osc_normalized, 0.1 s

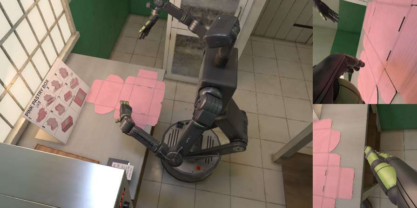R 457 -365 1014, -38 71 -60, 80 -8 -60, 28, tips 56 104 74, 27 141 101, 5 153 102, -17 142 101, -40 123 85. L 515 180 852, 61 -23 -76, 15 97 -18, 96, tips 15 12 123, 21 -106 124, 4 -106 125, -13 -107 122, -28 -104 102. Base. Camera 196 890 2075, 8 -56 -83, -98 -21 4

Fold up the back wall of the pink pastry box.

[0.030, 0.045, -0.025, 0.075, 0.057, -0.046, 0.41, 0.000, 0.000, 0.000, 0.000, 0.000, 0.000, 0.000, 0.000, 0.000, 0.000, 0.000, 0.000, 0.000, 0.000, 0.000, -0.003, 0.000, -0.024, 0.000, 0.000, 0.000, -1.00, 0.000, 0.000, 0.000, 0.000, 0.000, 0.000, 0.000, 0.000, 0.000, 0.000, 0.000, 0.000, 0.000, 0.000, 0.000, 0.000, 0.000, 0.000]
